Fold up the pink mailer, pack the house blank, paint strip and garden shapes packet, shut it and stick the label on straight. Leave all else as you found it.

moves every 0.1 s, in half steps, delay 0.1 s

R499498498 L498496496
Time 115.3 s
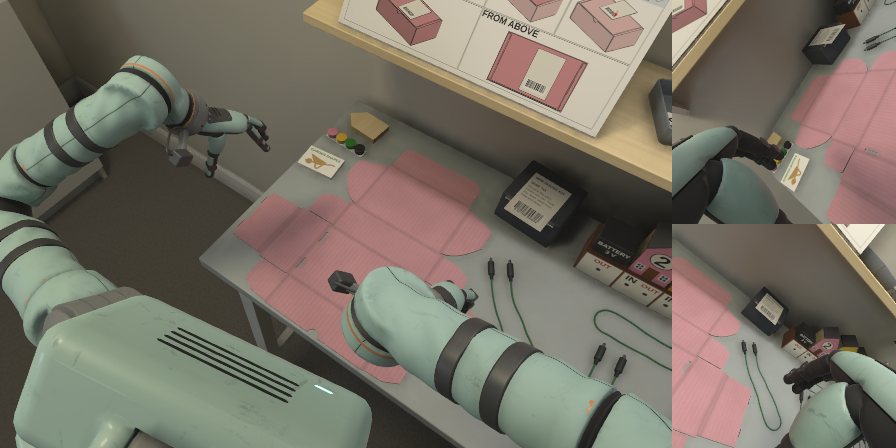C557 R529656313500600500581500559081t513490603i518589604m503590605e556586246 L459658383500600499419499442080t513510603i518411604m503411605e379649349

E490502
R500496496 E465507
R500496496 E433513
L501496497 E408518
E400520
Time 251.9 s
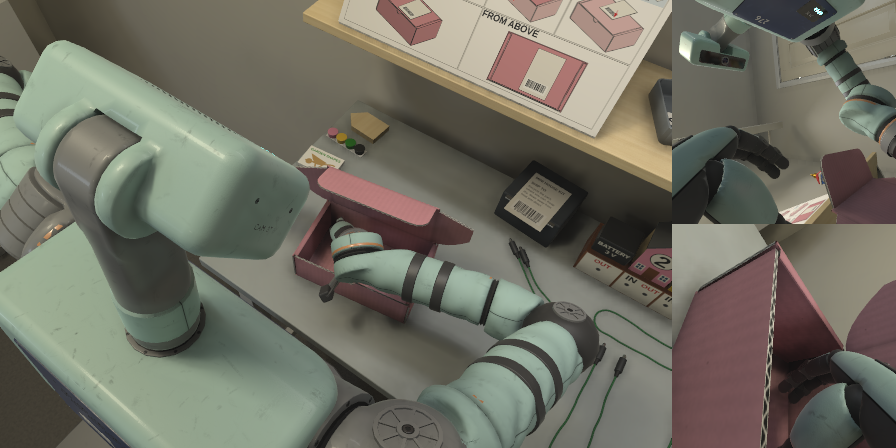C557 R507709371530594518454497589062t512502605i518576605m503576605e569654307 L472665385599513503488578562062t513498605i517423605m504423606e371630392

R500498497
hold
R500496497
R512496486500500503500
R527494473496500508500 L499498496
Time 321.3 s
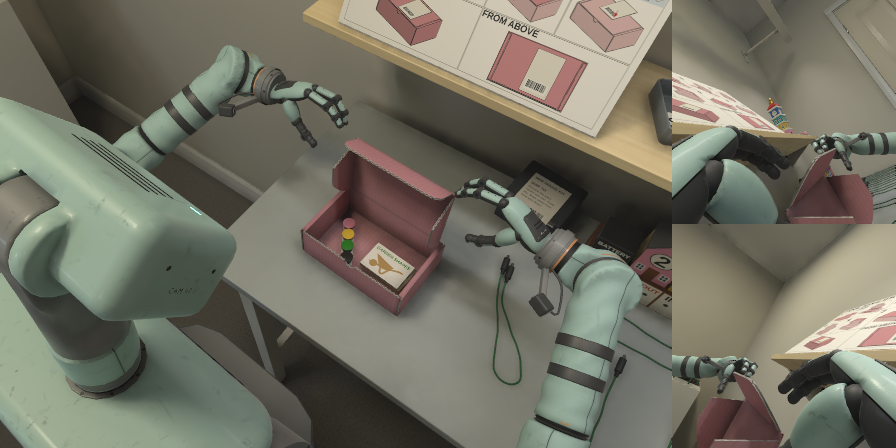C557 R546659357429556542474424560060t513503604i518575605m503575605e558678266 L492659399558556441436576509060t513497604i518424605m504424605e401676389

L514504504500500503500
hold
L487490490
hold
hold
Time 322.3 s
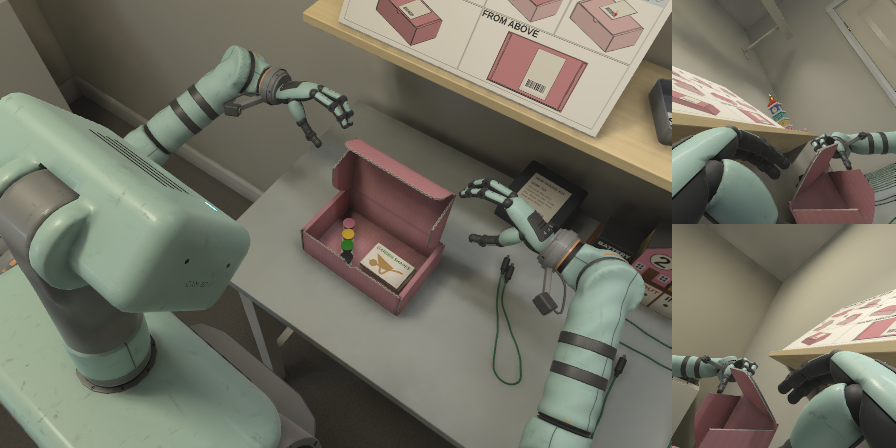C557 R549661359428556541476424560060t513503604i518575605m503575605e557679267 L496661400558557441435576509060t513497604i518424605m504424605e402677388

R442524523509502493500 L537524450508500491500
R446524500523502484500 L511524450519500479500
R453520476535500477500 L486522450530500471500
R458520460543500471500 L468520451538498464500
R461526454545500467500 L464526452542500463500
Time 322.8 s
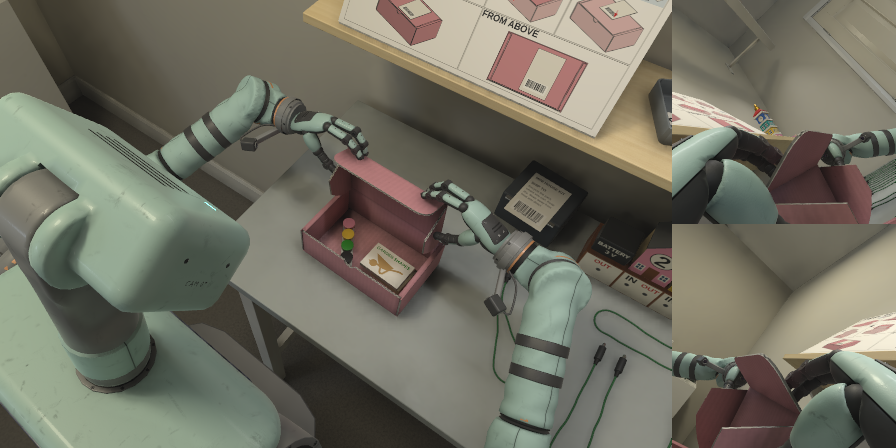C557 R535668361436555553466417545060t513503604i518576605m503575605e547690264 L501668387567556451448582523060t513497604i518424605m504424605e402689378

R465532456545500464500t499500500 L467532455542500463500
R470536463542498466500 L471534464542500466500
R475534469537498470500 L476534470539502472500
R477534475533500471500 L479534473536502474500i500501500
R486530476529500472500t500498500i501500500m500502500 L481534477535500480500
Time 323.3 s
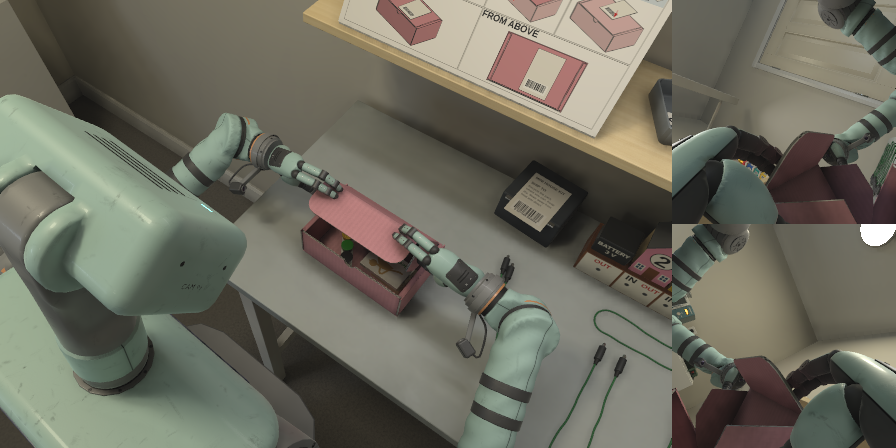C557 R528676352451548573442420514061t512503604i517577605m503575605e535699258 L494676378582548470472580553060t513497604i518424605m504424605e398698366

R512508470517500483500 L477532480536502507500
R542484463502500496500m500502500 L473530483539502536500
R569474468479500499500i500501500 L476528486539500548500
R585478481460500498500t500504500i500497500m500497500 L480528488536500545500i500502501m500501500
R585492507452500498500t500510500i499491500m500491500 L487520493525500531500i500502501m500502500
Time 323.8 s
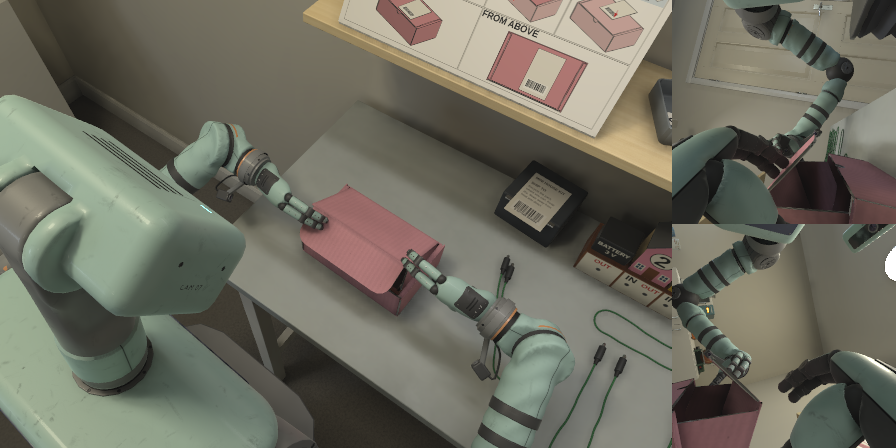C557 R537677343458552575432428512063t512501604i518577605m503577605e544694251 L487687373571570491463548579061t513497604i518424605m504422605e389693370

R577506533449502497500t500503500i499499500m500499500 L494502499512500518500m500503500
R568516553448502496500t501507500i500496500m500498500 L504462515507500512500i500500499
R557522567448502496500t500503500i500496500m500496500 L512426531506500508500i500499499m500504500
R530526576451504496500t500505500i500495500m500495500 L510414548505500506500e532440566
R500530580456504497500t500504500i500495500m500495500 L503420562505500506500m500503500e526436558
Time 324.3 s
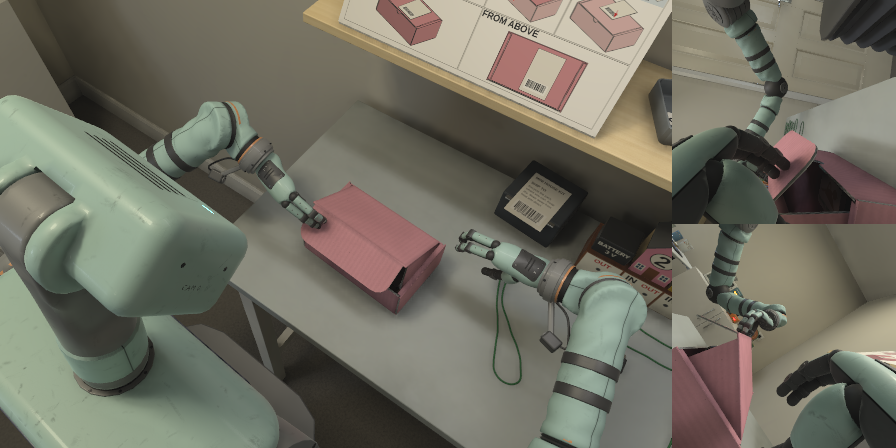C557 R557682355460581542430443544048t513510604i518569605m503571605e561674268 L487679378559581499456532584060t513497604i518424605m503424605e392682384

R477532583459502497500t500502500i500499500m500499500 L483438568505500506500m500501500e506440546
R461534582461502496500t500505500i500496500m500498500 L467456565507500505500m500499500
R446538574468502495500t500501500i500499500m500499500 L474476538
R438540563476500496500t500504500i500496500m500497500
R428544545488500497500t500499500i500501500m500498500 L499496498500500500500m500499500
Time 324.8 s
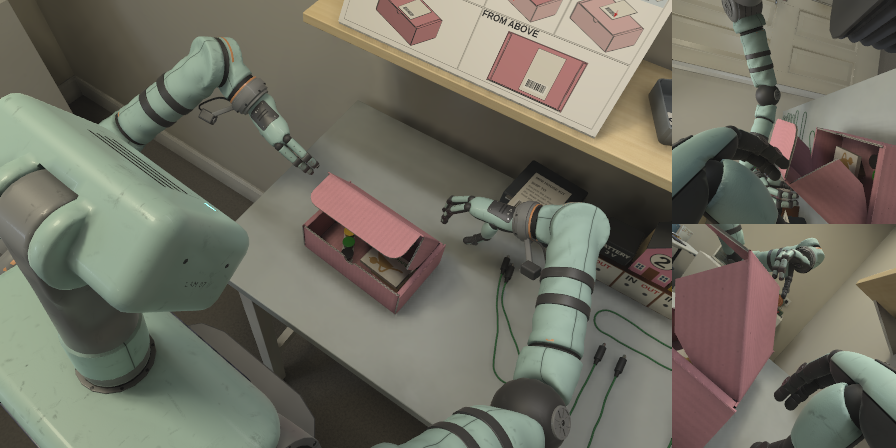C557 R548693375462592511430464561039t513514604i518565605m503567605e555666293 L483667393555583503455527585060t513497604i518424605m503425605e391671391

R424544527i500501500m500499500
R441530509
R463512496
R484502493
R495498497
